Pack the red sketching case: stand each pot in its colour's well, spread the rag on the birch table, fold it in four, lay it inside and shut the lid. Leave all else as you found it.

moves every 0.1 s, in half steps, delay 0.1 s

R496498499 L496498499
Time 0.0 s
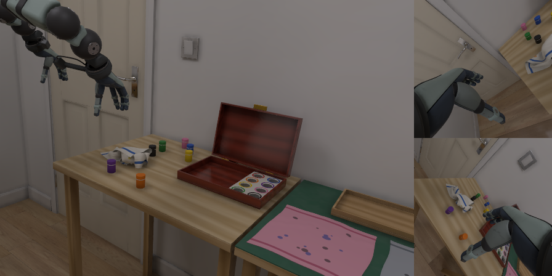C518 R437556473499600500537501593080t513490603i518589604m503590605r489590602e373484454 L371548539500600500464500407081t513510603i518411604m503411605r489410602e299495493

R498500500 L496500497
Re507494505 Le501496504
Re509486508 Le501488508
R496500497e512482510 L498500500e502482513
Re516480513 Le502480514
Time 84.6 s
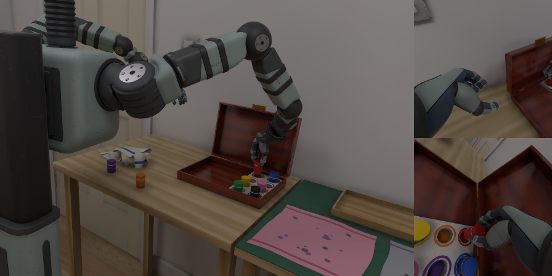C518 R553601509500600500464500593022t513521604i520555605m505556605r492536547e529502458 L479562554551579465445499417046t513490604i518432605m504431605r490431602e375501543

hold
R501498496
R501502494
R501506494
R501512496
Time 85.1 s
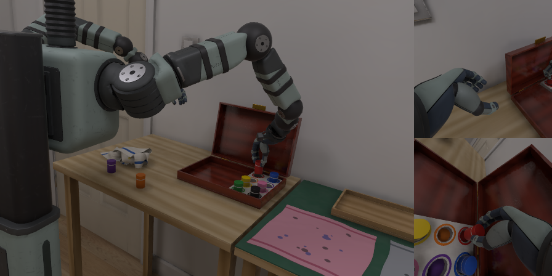C518 R554601509500600500464500593022t513521604i520555605m505556605r492536547e529503457 L479562554551579465445499417046t513490604i518432605m504431605r490431602e375501543

R498516498
R496520499
R498518502
R498514502
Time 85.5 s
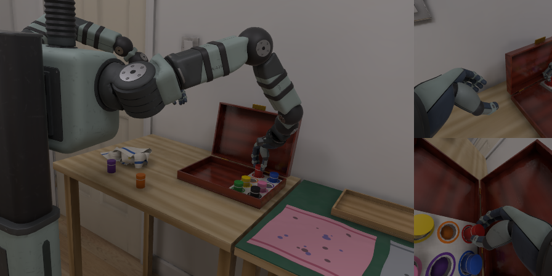C518 R554606509500600500464500593022t513521604i520555605m505556605r492536547e530507458 L480562554551579465445499417046t513490604i518432605m504431605r490431602e375501543

R498508500i500492498m499493498
R498504500
hold
hold
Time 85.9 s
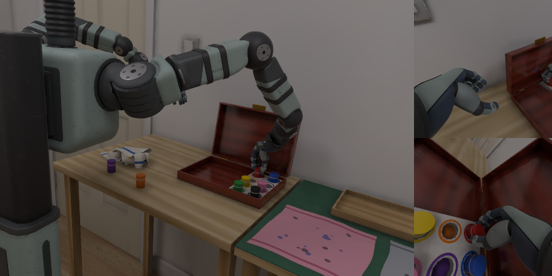C518 R554607509500600500464500593021t513521604i521555605m505556605r492536547e531508459 L479562554551579465445499417046t513490604i518432605m504431605r490431602e375501543

hold
Rt501508498i499496499m500497499
R496498499t499500500i499500500m500501500
Rt500499500i500501500
Ri500501500m500501500
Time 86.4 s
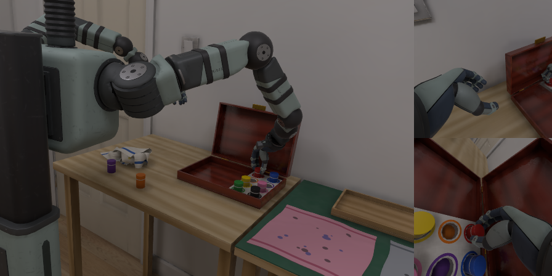C518 R554607509500600500464500593024t513519605i521556606m504556605r492536547e531508459 L480562554551579465445499417046t513490604i518432605m504431605r490431602e375501543

R498498498i500501500m500501500
R498494498t500499500i500502500m500502500
R498480498t500496500i500506500m500505500
R494466499t500492500i500510500m500508500r500499504
R478448500t500494500i499507500r500499505
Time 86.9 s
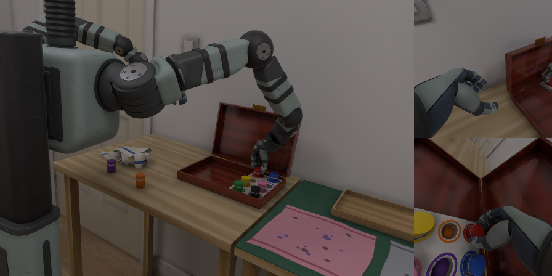C518 R554605509500600500464500593030t513517605i521560606m505560605r492536547e530505458 L480562554551579465445499417046t513490604i518432605m504431605r490431602e375501543

R457438505500498498500t500497500m501504500r500500506
R429456510500494498500r500499505
R408482514500494500500r500499504
R400494515498494500500e464468522
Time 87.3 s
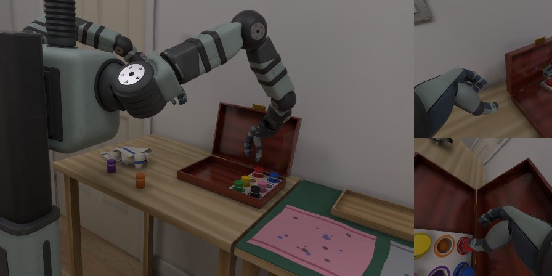C518 R545595510501600501462500592040t513512605i520565606m505565605r492535553e524495459 L479562554551579465445499417046t513490604i518432605m504431605r490431602e375501543

R398496515498494500500e464470522
R396496514500494500500e461474528
R398496515500494500500
R398496515500494500500
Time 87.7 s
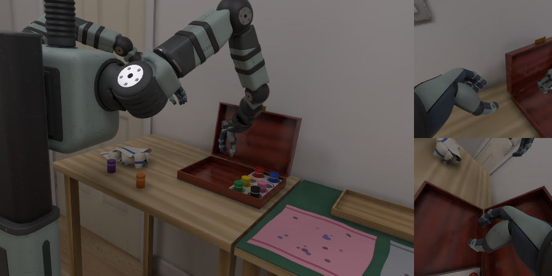C518 R523594514500600500458500591040t513512605i520565606m505565605r492534555e515487464 L480562554551579465445499417046t513490604i518432605m504431605r490431602e375501543

R398496517500494500500
R398496517500494500500
R398498515500494500500
R398496515500494500500
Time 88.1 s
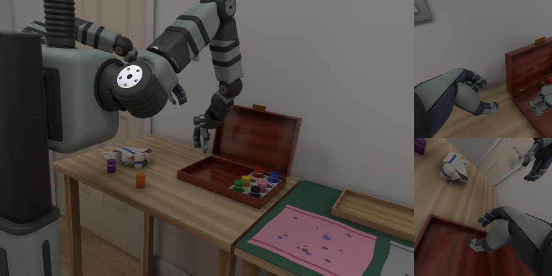C518 R501594518501600500454500589040t513512605i520566606m505565605r492534555e505483470 L479562554551579465445499417046t513490604i518432605m504431605r490431602e375501543

R400496515500494500500
R400496515502494500500
R400496515502494502500
R398498515500494502500
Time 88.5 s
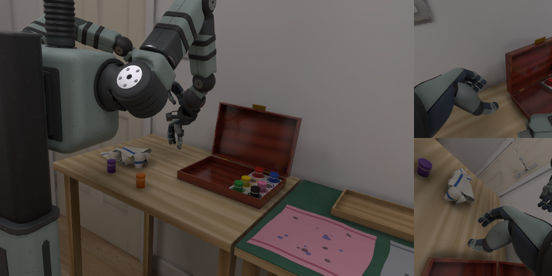C518 R476593522501600500450500586040t513512605i520566606m505565605r492534555e489480478 L479562554551579465445499417046t513490604i518432605m504431605r490431602e375501543

R400498515500494500500
R400496515500494500500
R400496515500494500500e449502513
R404496514e478506510
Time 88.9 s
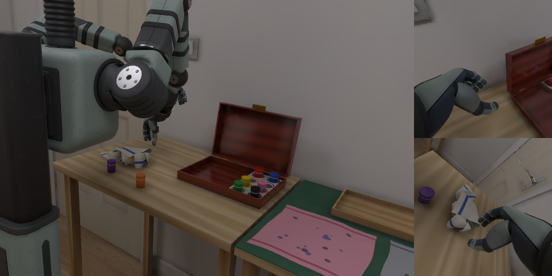C518 R456593525500600500446500584040t513512605i520566606m505565605r492534555e476480482 L479562554551579465445499417046t513490604i518432605m504431605r490431602e375501543

R415496512502496500500e488510512
R435498509502496500500e496512511
R457498505e504512511
R479496502500498500500
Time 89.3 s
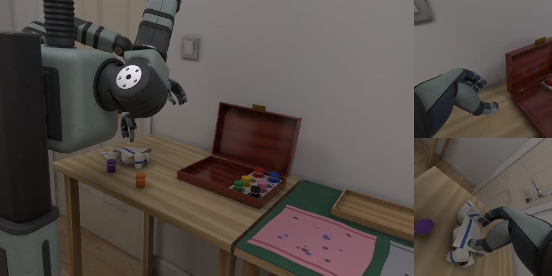C518 R437592529500600500443500582040t513512605i520566606m505565605r492534555e472481484 L479562554551579465445499417046t513490604i518432605m504431605r490431602e375501543

hold
hold
hold
hold
hold
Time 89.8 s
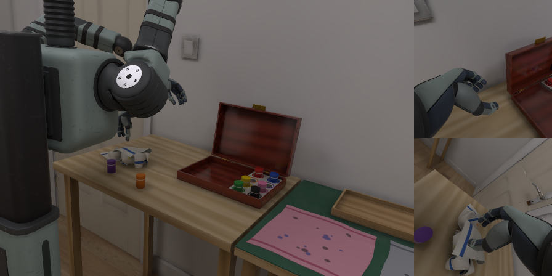C518 R435592529500600500443500582040t513512605i520566606m505565605r492534555e472482484 L479562554551579465445499417046t513490604i518432605m504431605r490431602e375501543

R503500496
hold
hold
hold
B496502496
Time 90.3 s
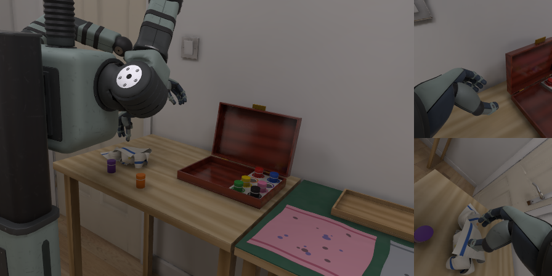C518 R435592529500600500443500582040t513512605i520566606m505565605r492534555e472482484 L479562554551579465445499417046t513490604i518432605m504431605r490431602e375501543

B486509483
R499498496 B474518466
B464525453
B459528448
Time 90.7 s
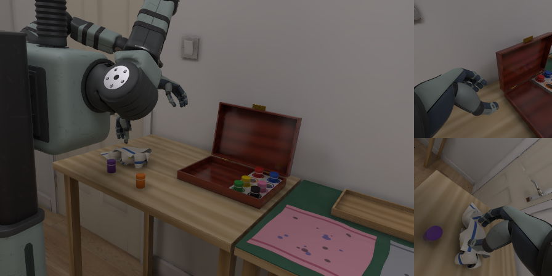C518 R434592520500600500451500587040t513512605i520566606m505565605r492534555e465481472 L480562541547579461437499422046t513490604i518432605m504431605r490431602e374500540

B461527451
B470521461
B483512477
hold
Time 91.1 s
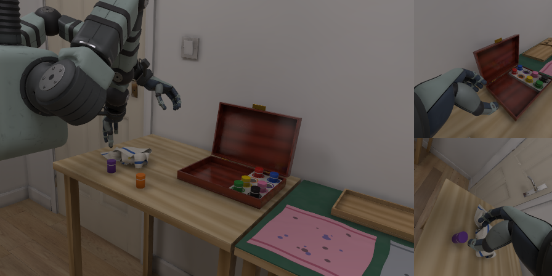C518 R427592508501600500461500592040t513512605i520566606m505565605r492534555e455482458 L475561524543579456428500430046t513490604i518432605m504431605r490431602e372501536

hold
hold
hold
L491492492
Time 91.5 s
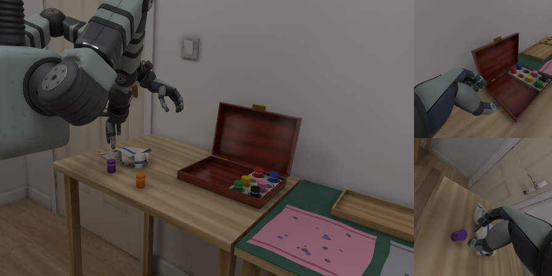C518 R430592510500600500461500592040t513512605i520566606m505565605r492534555e456482458 L478563525542579455428499430046t513490604i518432605m504431605r490431602e373501536

hold
hold
hold
hold
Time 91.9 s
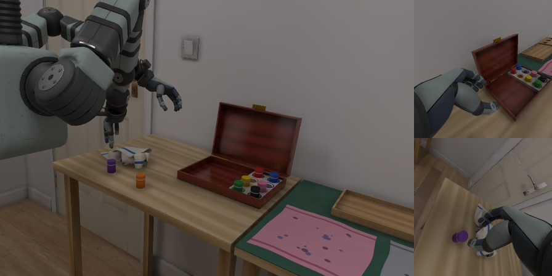C518 R429592509501600500461500592040t513512605i520566606m505565605r492534555e455482458 L476562525543579455428499430046t513490604i518432605m504431605r490431602e372501536

hold
R503508494 L483498507504500503500t500496500i500503500m500503500r500503500
R505522495 L466496522505500505500t500495500i500505500m500505500r500505500
R507536495 L448496540507500507500t500499500i500501500m500502500
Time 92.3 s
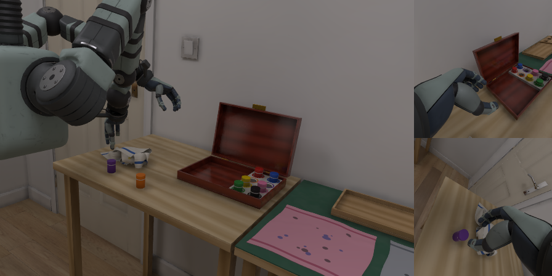C518 R429594509501600500461500592040t513512605i520566606m505565605r492534555e456483459 L473562527541580457428499430041t513487604i518434605m504433605r490433602e369500536

R505544497 L432500551510502510500t500489499i500506499m500502499
R502538498e521536522 L421498557512502510500t500500501i500501500m500501500
R500524498e524530514 L417496559514502513500t500495500i500503500m500502500
R498510498e515516507 L415496556514502513500t500503501i500499501
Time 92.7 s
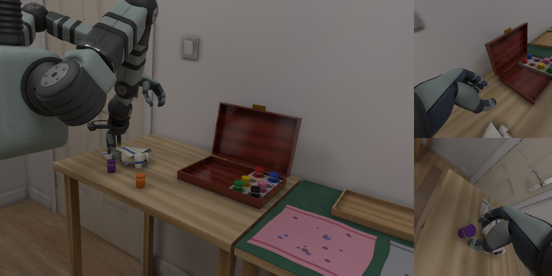C518 R430602509501600500461501592040t513512605i520566606m505565605r492534555e459489463 L458562538535586463428500431034t513483604i518437605m504435605r490436602e359498537

Re506508503 L415498554514502513500t500502500
L411498554514502513500
L410496549514500513500
L411496547516500513500
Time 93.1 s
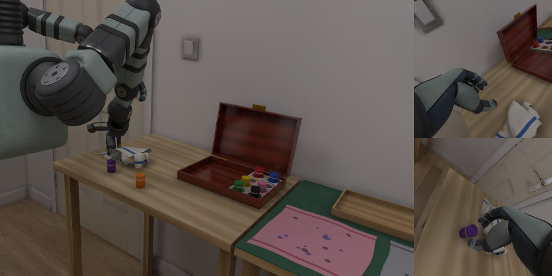C518 R430603509501600500461500592040t513512605i520566606m505565605r492534555e460491464 L439562551527592472427500432036t513485604i518436606m504436605r490436602e343497536

R501500496 L409498543516502515500e439512489
L408498541514502515500
L406498536514502513500
R500498498 L403496532514502513500
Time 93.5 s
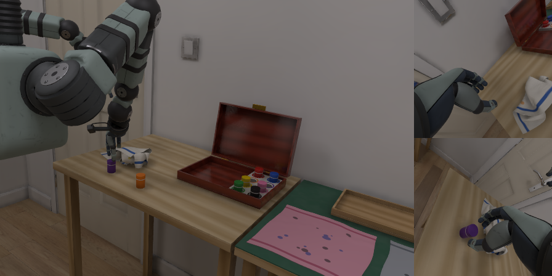C518 R430603508501600500461500592040t513512605i520566606m505565605r492534555e461491464 L418562561517597482426500433036t513485604i518436606m504436605r490436602e328500533

L401496529512500512500
L402496526512500512500
L401498521514500513500e440552481
L404498516514502513500e446572486
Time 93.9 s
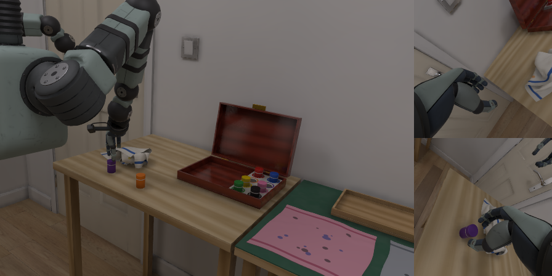C518 R430603508501600500461500592040t513512605i520566606m505565605r492534555e461491464 L392562568507599493426500433036t513485604i518436606m504436605r490436602e310509527

L413498511512502512500e455572488
L432498508508500510500e471554491
L455498502507500505500
L480498501504500503500
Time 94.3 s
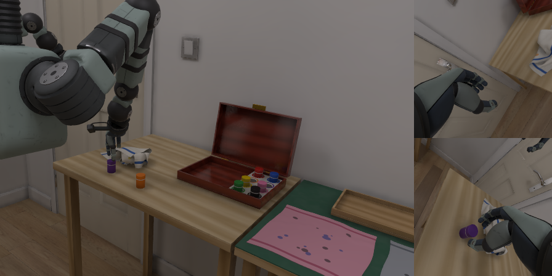C518 R430603508501600500461501592040t513512605i520566606m505565605r492534555e461491464 L377562571501600500425500434036t513485604i518436606m504436605r490436602e302523524

L496496497
hold
hold
hold
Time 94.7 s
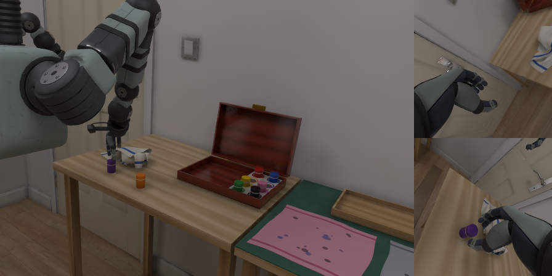C518 R430603508501600500461500592040t513512605i520566606m505565605r492534555e461491464 L376562571500600500425500434036t513485604i518436606m504436605r490436602e302523524

L498498498
hold
R498504498
R496512499
R496516501
